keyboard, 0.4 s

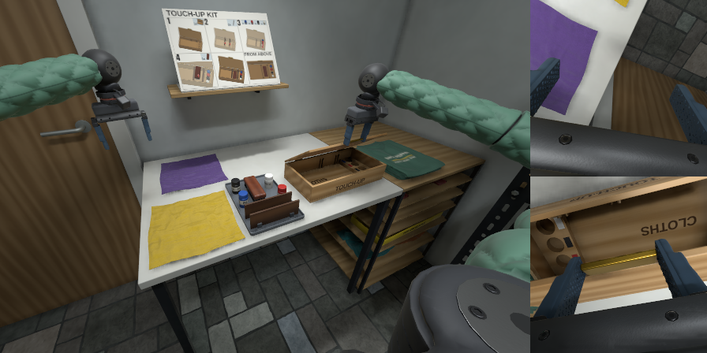R 330 310 733, -3 100 6, -90 0 -43, 70. L -436 272 636, 0 100 0, -82 0 -57, 110. Base. Head -35 32. Camera 519, 0 54 84, 100 0 0

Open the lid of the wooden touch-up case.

R> a18 r39 w37 k3 l2 x5
